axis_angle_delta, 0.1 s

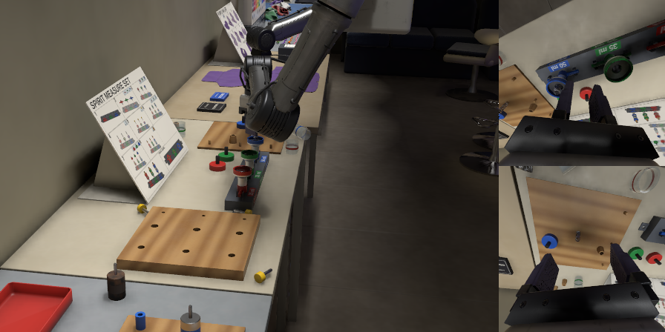R 322 -389 164, -1 0 -100, -35 94 0, 86. L 288 -68 139, 1 -1 -100, 50 86 0, 29. Base. Camera 57 1659 701, 13 -92 -36, -99 -15 2

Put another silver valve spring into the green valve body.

right position: 1.8 -0.5 -4.1; rotation: -0.03 -0.04 -1.00 11.0; gripper: 4.6
left position: 0.1 6.1 0.6; rotation: 0.43 0.56 -0.71 0.7; gripper: 2.9
base: 0.0 0.0 0.0
